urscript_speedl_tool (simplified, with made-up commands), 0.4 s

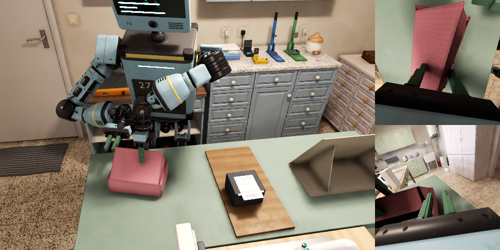R -313 754 901, -16 20 -97, -98 6 17, 22. L -162 747 847, -2 99 -17, 13 17 98, 55. Base. Camera 870, 1 57 82, 100 -2 0

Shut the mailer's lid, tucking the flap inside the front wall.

right: speedl(in_tool([0.015, 0.032, 0.008, 0.00, 0.00, 0.00]), a=5)
right: rq_move(203)
left: speedl(in_tool([-0.001, 0.026, 0.050, 0.68, 0.00, 0.00]), a=5)
left: rq_move(138)
set_base([0.000, 0.000, 0.000])
